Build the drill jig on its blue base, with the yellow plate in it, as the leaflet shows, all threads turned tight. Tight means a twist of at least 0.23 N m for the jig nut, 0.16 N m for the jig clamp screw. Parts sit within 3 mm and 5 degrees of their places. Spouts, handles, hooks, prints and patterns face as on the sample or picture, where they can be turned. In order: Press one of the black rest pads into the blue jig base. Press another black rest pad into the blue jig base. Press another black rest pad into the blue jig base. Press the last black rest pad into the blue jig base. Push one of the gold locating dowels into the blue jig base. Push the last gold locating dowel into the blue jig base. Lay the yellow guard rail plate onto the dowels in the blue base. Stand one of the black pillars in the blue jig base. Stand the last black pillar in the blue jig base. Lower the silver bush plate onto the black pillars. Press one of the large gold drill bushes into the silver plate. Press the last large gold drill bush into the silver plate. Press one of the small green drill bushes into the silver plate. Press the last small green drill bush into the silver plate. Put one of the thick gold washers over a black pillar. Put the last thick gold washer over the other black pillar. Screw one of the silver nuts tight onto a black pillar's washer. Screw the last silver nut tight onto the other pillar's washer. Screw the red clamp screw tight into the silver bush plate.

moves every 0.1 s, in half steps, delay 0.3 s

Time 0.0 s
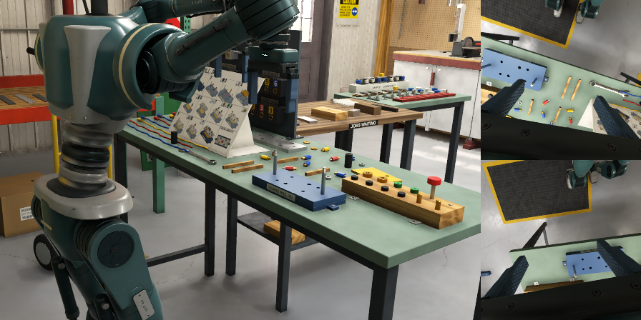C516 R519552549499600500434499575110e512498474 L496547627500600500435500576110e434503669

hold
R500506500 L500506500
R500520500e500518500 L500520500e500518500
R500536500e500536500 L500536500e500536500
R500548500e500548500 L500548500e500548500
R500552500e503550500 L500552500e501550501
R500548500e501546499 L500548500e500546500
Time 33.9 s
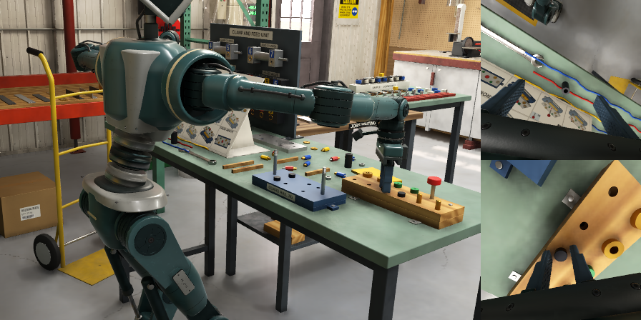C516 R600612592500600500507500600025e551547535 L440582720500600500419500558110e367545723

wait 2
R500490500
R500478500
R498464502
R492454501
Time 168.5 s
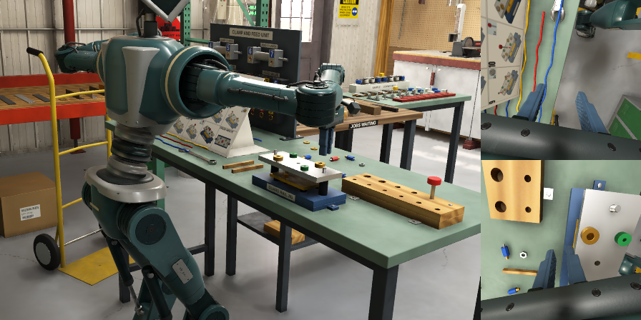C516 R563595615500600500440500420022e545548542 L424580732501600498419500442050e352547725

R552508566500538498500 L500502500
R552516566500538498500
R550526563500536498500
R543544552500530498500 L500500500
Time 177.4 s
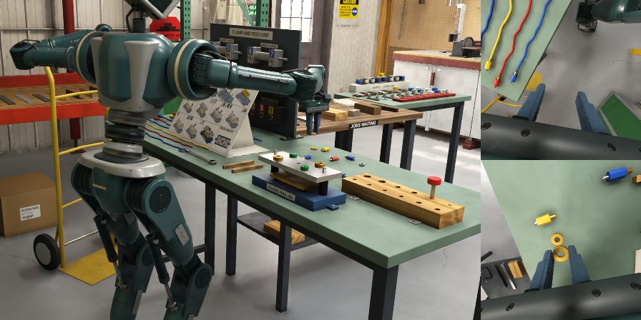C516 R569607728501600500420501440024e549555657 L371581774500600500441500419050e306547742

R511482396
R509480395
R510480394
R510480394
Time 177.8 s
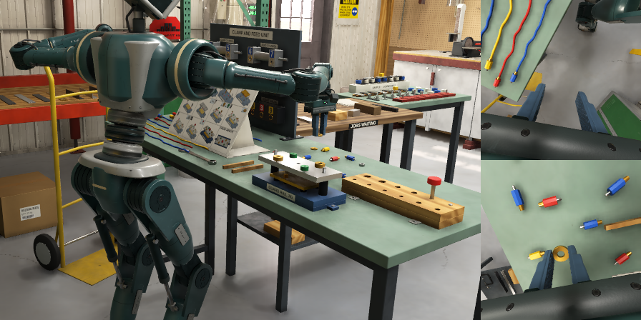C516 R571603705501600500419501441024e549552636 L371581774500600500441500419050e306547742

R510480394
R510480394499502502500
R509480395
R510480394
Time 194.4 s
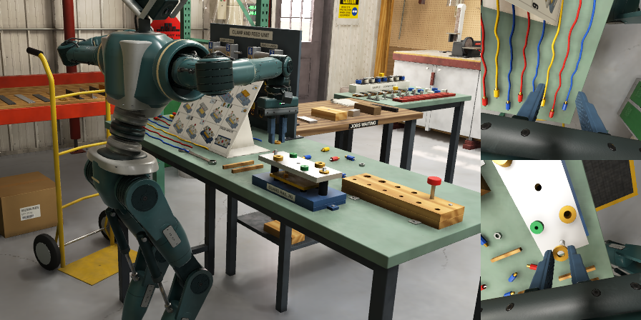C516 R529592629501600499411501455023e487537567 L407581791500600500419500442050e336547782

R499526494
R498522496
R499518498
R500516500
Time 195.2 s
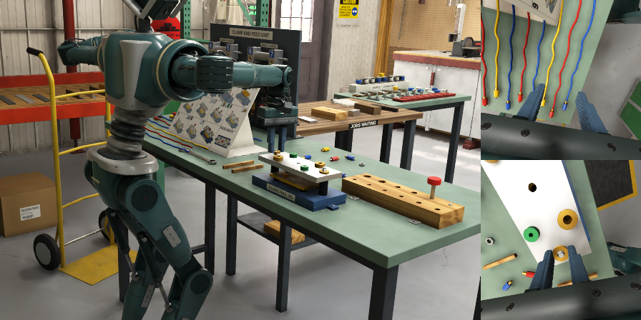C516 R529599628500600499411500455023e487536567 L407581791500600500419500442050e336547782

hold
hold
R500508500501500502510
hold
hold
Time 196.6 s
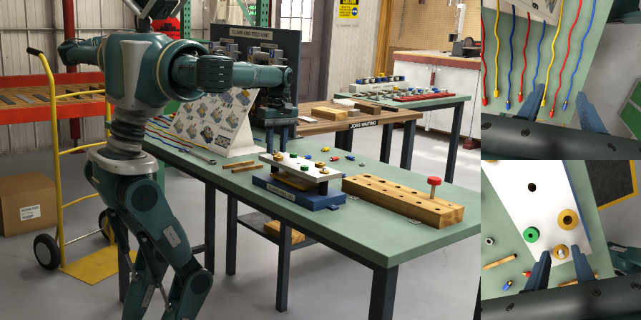C516 R529598628500600499411500454033e487536567 L407581791500600500419500442050e336547782

R500500500501398502500
R500500500499398503500e502506499
R500500500499400503500
R500500500501398502500
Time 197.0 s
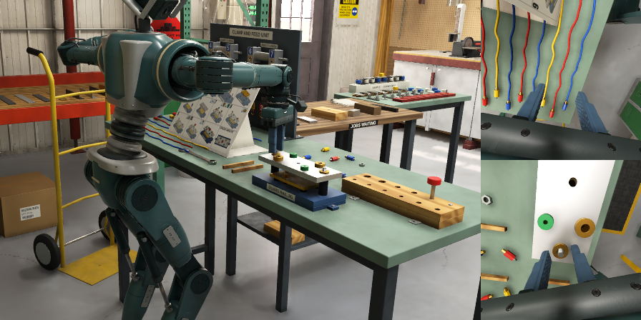C516 R529598628500600499456499410033e487537567 L407581791500600500419500442050e336547782

R500500500501398502500
R500500500501398502500e501502502
R500500500498398501500
R500500500498398501500
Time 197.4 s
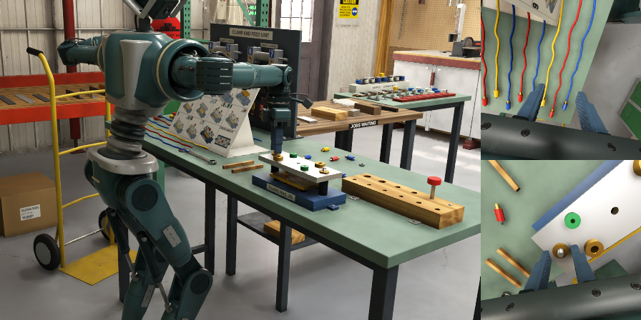C516 R529598628500600499527499404033e487537566 L407581791500600500419500442050e336547782

R500500500499398503500e502506499
R500500500501398502500
R500494500501420502500
R501484502501458502500
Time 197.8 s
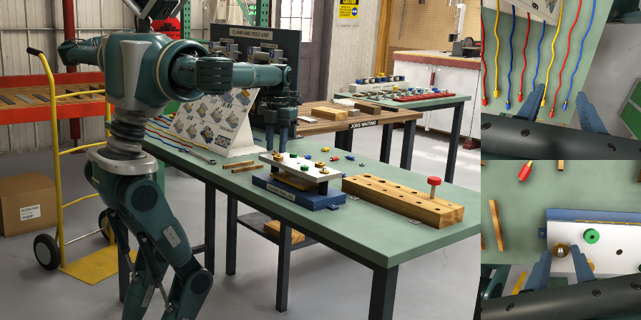C516 R529598628500600499584499446033e487537567 L407581791500600500419500442050e336547782

R513476505500480500500
R531472511500482500500
R546482515500474500497
R556500520500468500500
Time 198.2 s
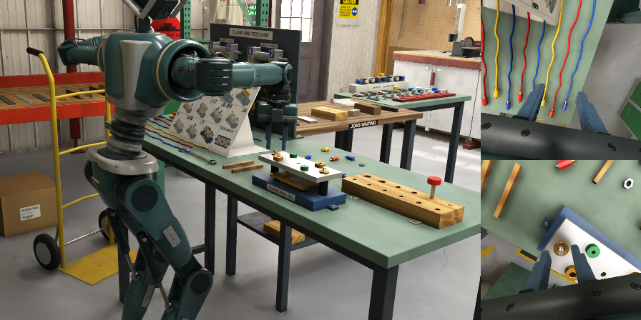C516 R529596628500600499600500490033e487537566 L407581791500600500419500442050e336547782

R562514519498464501500
R565522520498462501500
R565526520500462500500
R563528521499462498500
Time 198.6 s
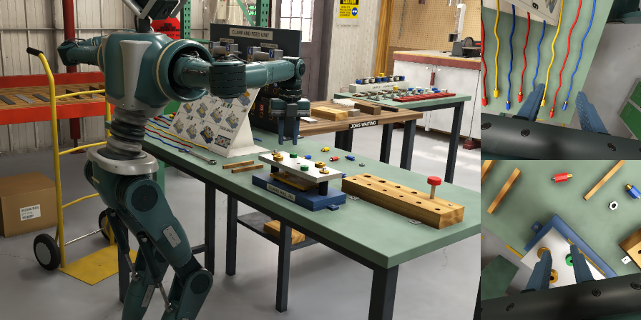C516 R539594632500600499599500510030e495539569 L407581791500600500419500442050e336547782

R563528521499462498500
R563528521500462500500
R563528521500462500500
R563528521499462498500
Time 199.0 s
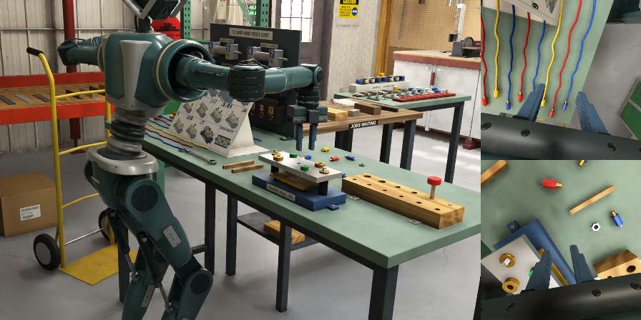C516 R553599636500600499593500537030e506542575 L407581791500600500419500442050e336547782

R557538517499466498500
R545554513500472500500
R530556509500482500500
R512544503
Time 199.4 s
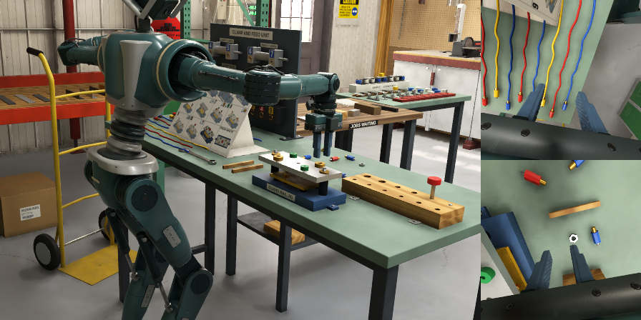C516 R566605641501600499579500561030e516546583 L407581791500600500419500442050e336547782

R504524498499498498500
hold
hold
hold
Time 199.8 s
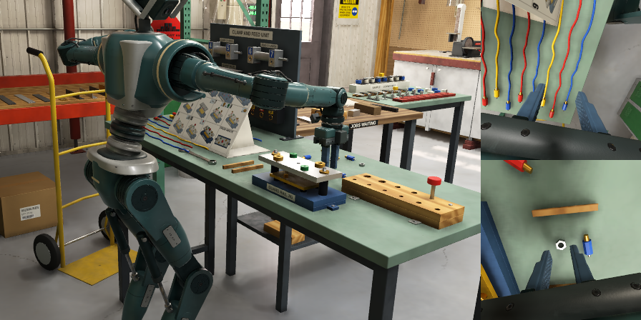C516 R571615642501600499572500569030e521549587 L407581791500600500419500442050e336547782

R499508503
R499516503
R499526503
R499530503
R499526503
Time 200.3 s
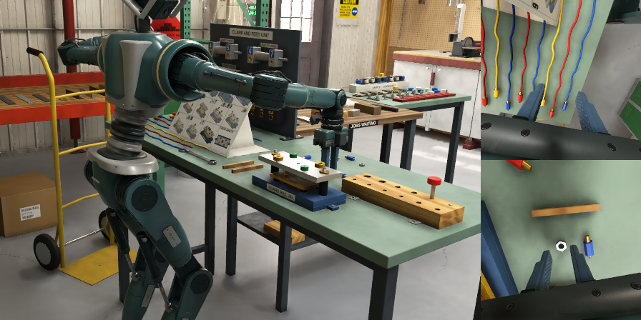C516 R571616642501600499572500569030e521549587 L407581791500600500419500442050e336547782

R500514500
R500506500
hold
hold
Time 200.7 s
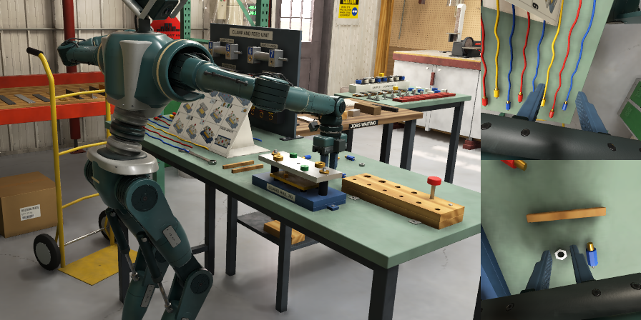C516 R571621643501600499572500569030e521550588 L407581791500600500419500442050e336547782

R500500500500500500470
hold
hold
hold
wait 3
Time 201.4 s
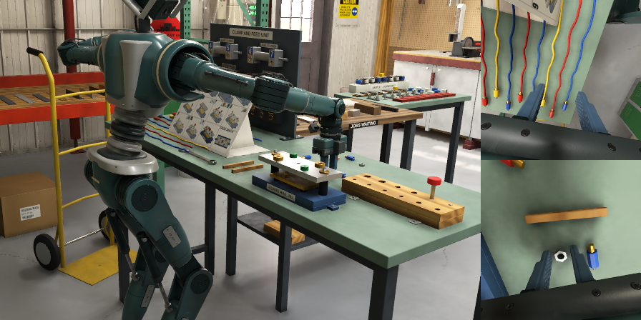C516 R571622643501600499572500569030e522551589 L407581791500600500419500442050e336547782

hold
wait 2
R500488500
R499474498
R492452497500494500500
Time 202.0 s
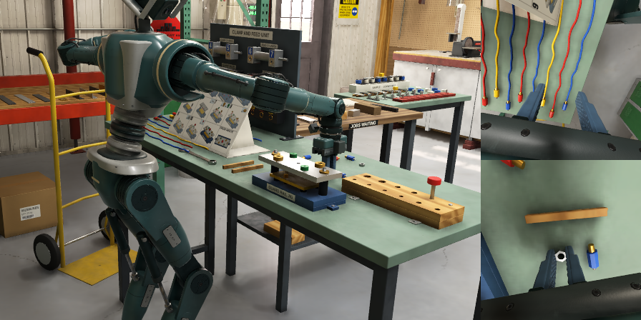C516 R571622643501600499572500569016e522551589 L407581791500600500419500442050e336547782

R482438494500484500500
R470440491501474502500
R460454489501466502500
R457464486501462502500
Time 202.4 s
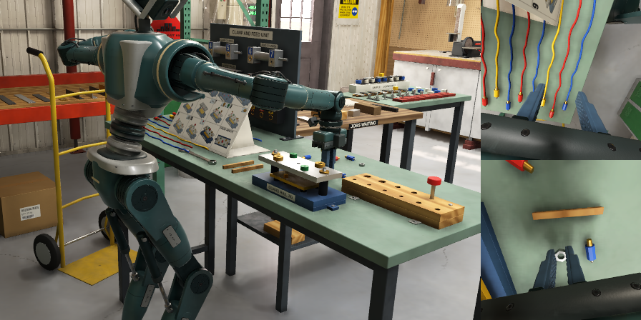C516 R570615642501600499570500571016e521549587 L407581791500600500419500442050e336547782

R454466485499462503500
R455468487499462503500
R457468486498462501500
R457468486500462500500
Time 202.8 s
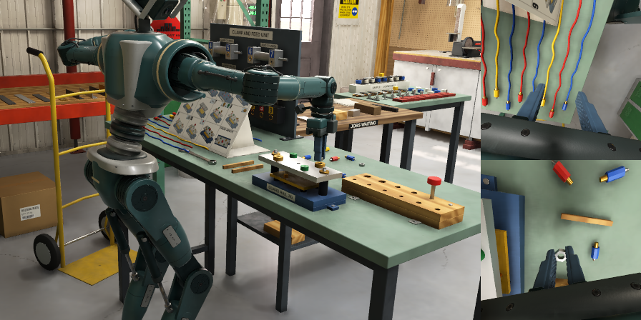C516 R562606640501600499550500586016e515545582 L407581791500600500419500442050e336547782

R455468487501462502500e468492477
R454468485499462503500e466496477
R457468486499462503500
R456468484498460501500
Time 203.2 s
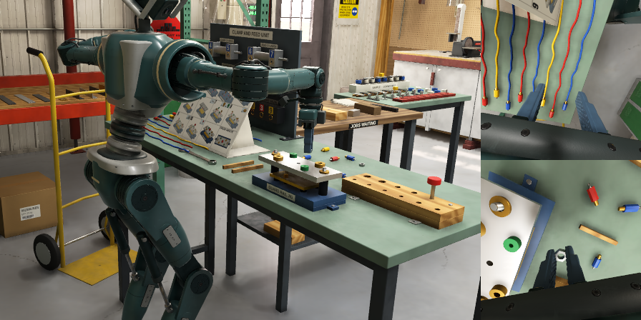C516 R552599636502600499525500597016e508542577 L407581791500600500419500442050e336547782

R457468486500462500500
R454468485501462502500
R455468487499462503500
R457470486499462503500
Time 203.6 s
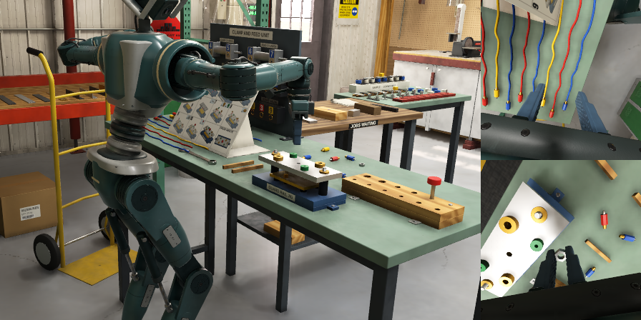C516 R543592633502600499496501600016e501541572 L407581791500600500419500442050e336547782

R457474486500462500500
R461498486501468502500e464504487
R471522488498474501500
R484532494498486501500
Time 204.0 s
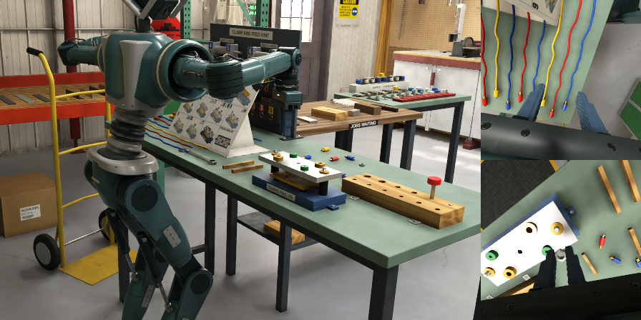C516 R534586630501600499469501595016e493539569 L407581791500600500419500442050e336547782

R494528496500494500500
R500516500
R500506500
hold
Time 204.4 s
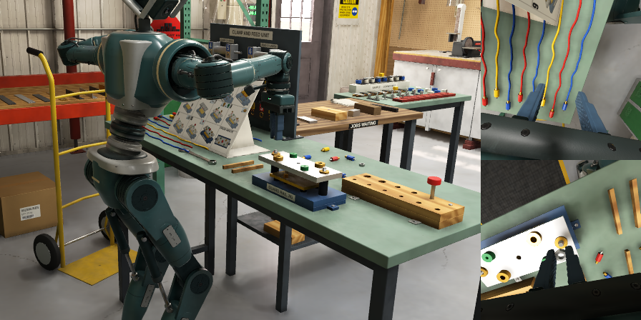C516 R528590628501600499455502589016e487539566 L407581791500600500419500442050e336547782

hold
R500506500501500502500
R499514498
R499522498503500501500
R497524499
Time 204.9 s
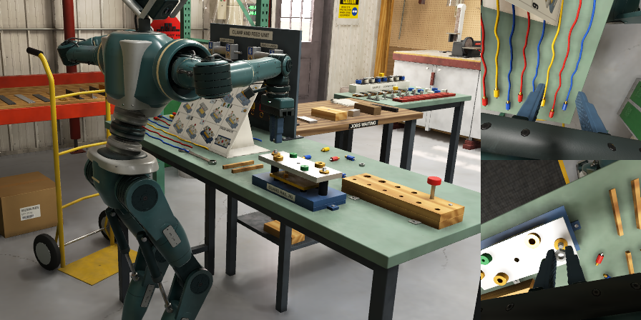C516 R528591628501600499455501589016e486539566 L407581791500600500419500442050e336547782

R499520498
R500516500
R500512500
R500510500
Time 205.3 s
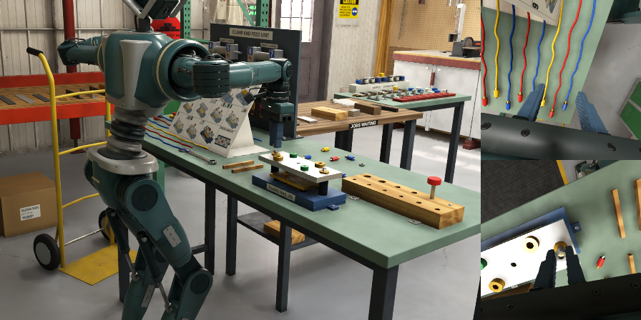C516 R528595628500600501455500589016e485538566 L407581791500600500419500442050e336547782

R498508501
hold
hold
R497502499501544502500
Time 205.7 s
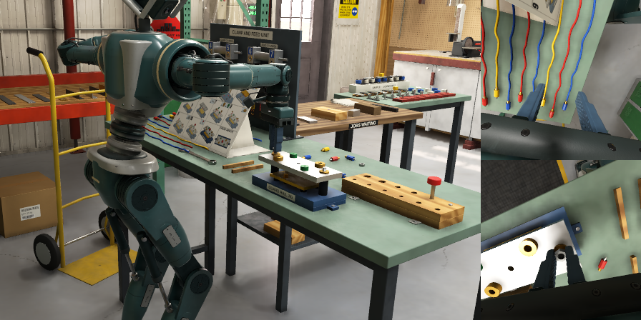C516 R528598628501600501455500589016e485538566 L407581791500600500419500442050e336547782

R497502499501590502500e500502500
R497502499500612500500
R497502499500614500500
R499502498501612502500
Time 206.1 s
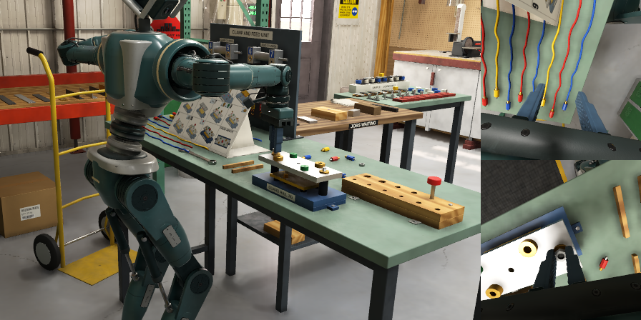C516 R528598628501600501464500593016e485538566 L407581791500600500419500442050e336547782

R499502498500614500500e499502498
R498502496500616500500
R498502496500614500500
R497502497500614500500e497500499
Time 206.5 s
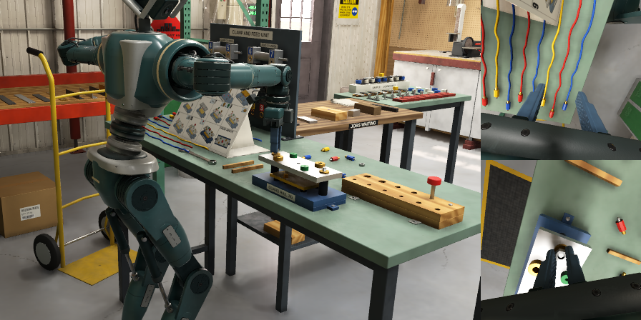C516 R528598628500600500541499591016e486537566 L407581791500600500419500442050e336547782

R496502495500614500500
R496502495500616500500
R496502495500614500500
R496502495500616500500e498498501
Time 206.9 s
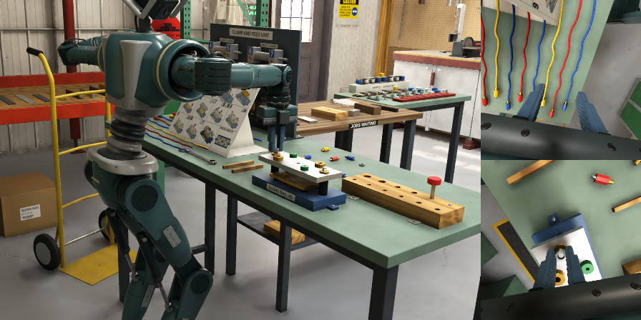C516 R529598629500600500594500533016e486538566 L407581791500600500419500442050e336547782

R494502496500614500500
R494502496500614500500e497504499
R494502496501614502500
R492502497501616502500
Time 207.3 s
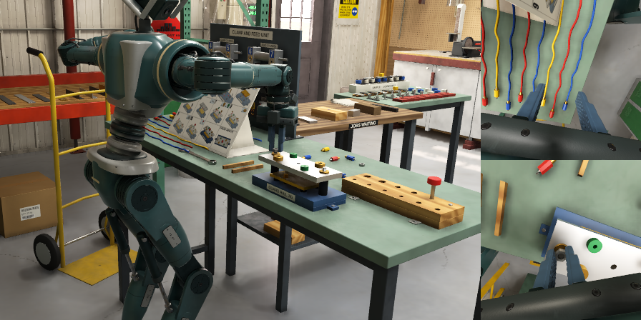C516 R529598629501600501589500454016e486537566 L407581791500600500419500442050e336547782

R492502497501614502500
R492502497501612502500e498500501
R492502497501614502500
R493502499501614502500
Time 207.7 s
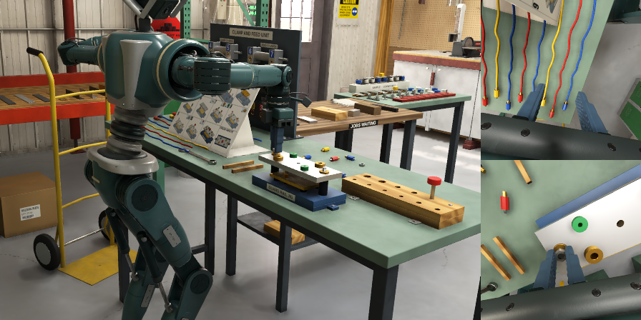C516 R529598628501600501528501404016e486537566 L407581791500600500419500442050e336547782

R493502499502616504500e500500500
R493502499501614502500
R494502501501614502500
R494502501501614502500e499500498
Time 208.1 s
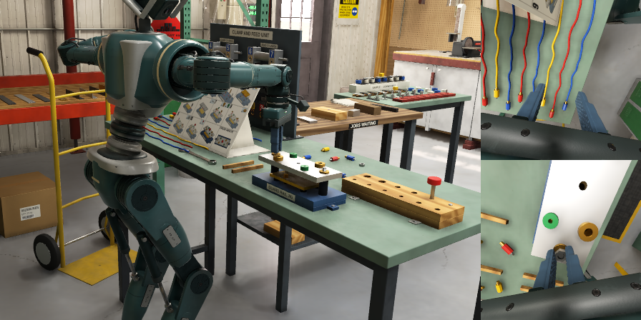C516 R529598628501600500450501413016e485536566 L407581791500600500419500442050e336547782

R494502501503606501500
R494502501503570501500
hold
hold
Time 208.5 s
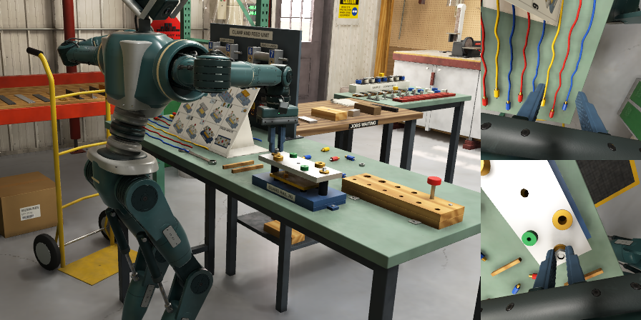C516 R529598628501600500403501476016e486536566 L407581791500600500419500442050e336547782

hold
R496502502501500502510
R496502502501500502508
hold
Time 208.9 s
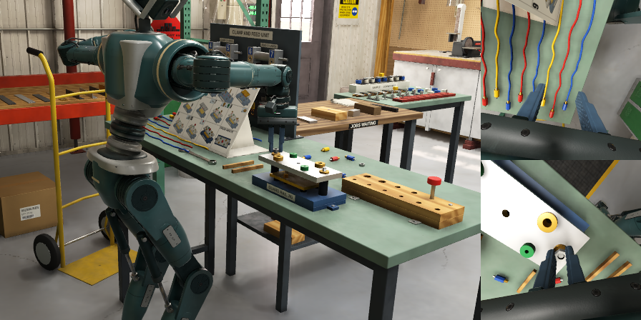C516 R529598628501600500400501506016e485536566 L407581791500600500419500442050e336547782

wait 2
R503500501
R505500502500476500500
R503500501500434500500
R500500500500402500500e500506500
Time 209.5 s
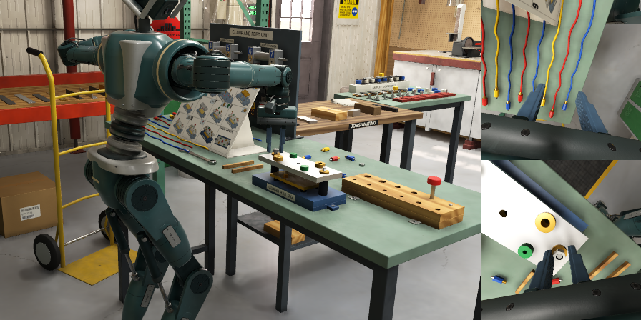C516 R528598628500600501400500506024e485536566 L407581791500600500419500442050e336547782

R500500500500390500500
R500500500500388500500
R500500500498386501500
R500500500498388501500e502502499
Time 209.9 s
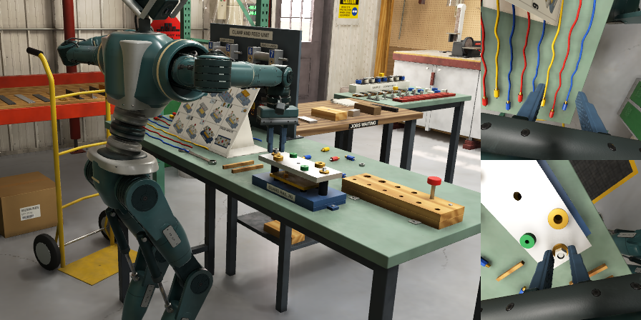C516 R529598628500600501406500467024e486536566 L407581791500600500419500442050e336547782

R500500500500388500500
R500500500500388500500e497504497
R500500500500388500500
R500500500500388500500
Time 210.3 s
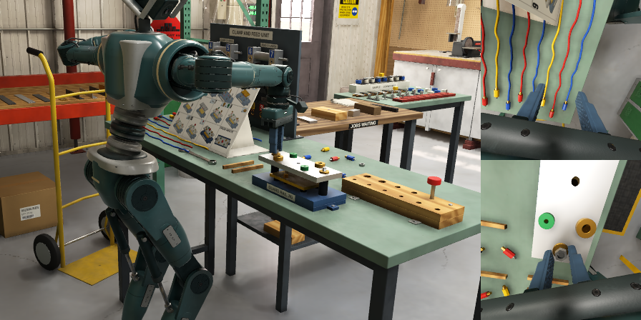C516 R529598628500600500459500409024e486536566 L407581791500600500419500442050e336547782

R500500500500388500500e501502502
R500500500500388500500
R500500500500386500500e500508500
R500500500500388500500
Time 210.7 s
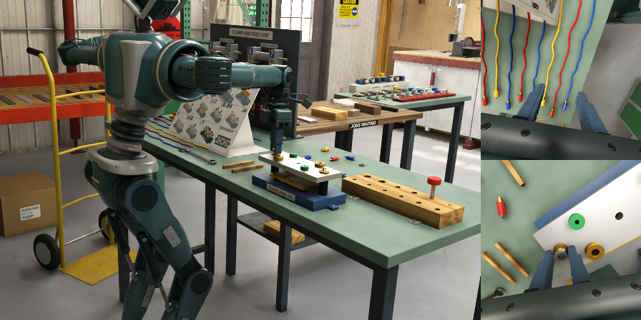C516 R529598628500600501537501407024e486536566 L407581791500600500419500442050e336547782

R500500500500388500500
R500500500498388501500
R500500500498388501500e502506499
R500500500500388500500
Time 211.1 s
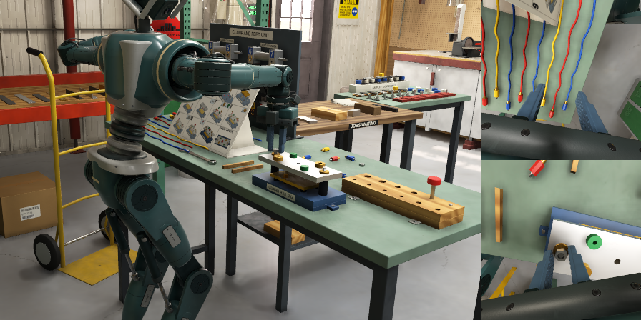C516 R529598628500600501593500462024e486537566 L407581791500600500419500442050e336547782

R500500500501388502500
R500500500499388503500
R500500500498388501500e503502501
R500500500500386500500
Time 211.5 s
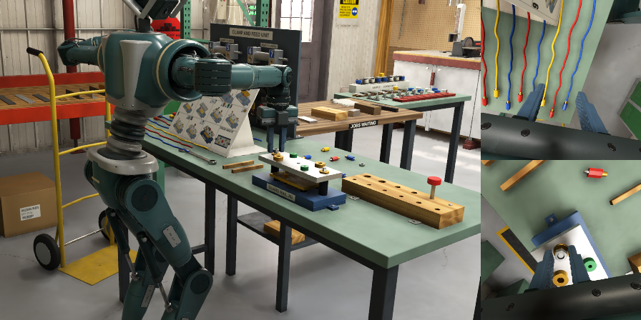C516 R529598628500600501591499541024e486538566 L407581791500600500419500442050e336547782

R500500500500386500500e497504497
R500500500500388500500
R500500500500388500500e500508500
R500500500500412500500
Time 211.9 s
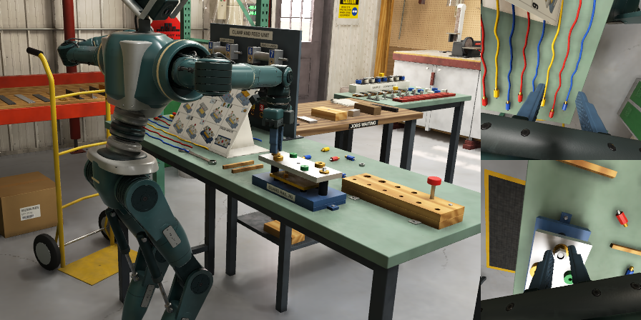C516 R529598628500600500534500594024e486538566 L407581791500600500419500442050e336548782

R500500500500454500500
hold
R500500500
R500500500500500500476
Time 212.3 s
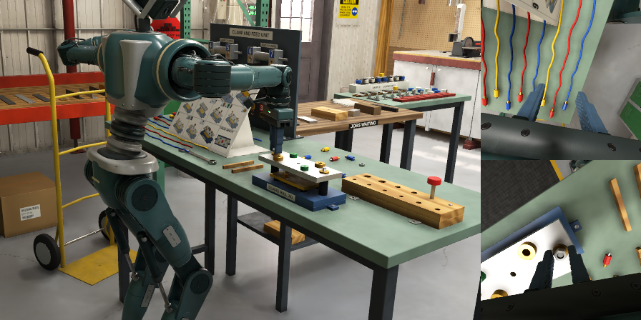C516 R529598628501600501461499592024e486539566 L407581791500600500419500442050e336547782

hold
hold
hold
R500500500500524500500
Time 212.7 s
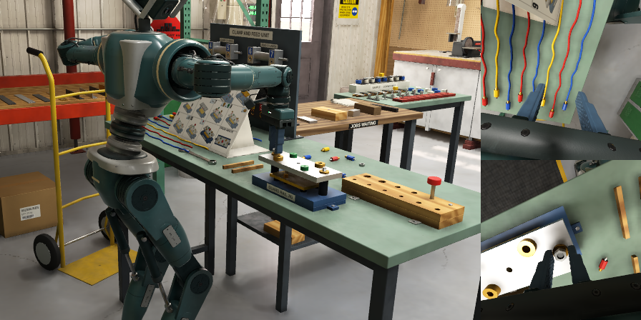C516 R529598628500600501455499589020e486538566 L407581791500600500419500442050e336547782

R500500500500568500500
R500500500500600500500
R500500500500610500500e499502498
R500500500500612500500
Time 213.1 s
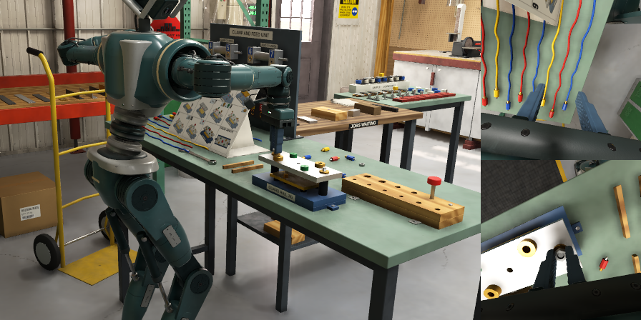C516 R529598628500600501460500592016e486538566 L407581791500600500419500442050e336547782

R500500500500614500500
R500500500500614500500
R500500500502612499500e498500501
R500500500501612497500
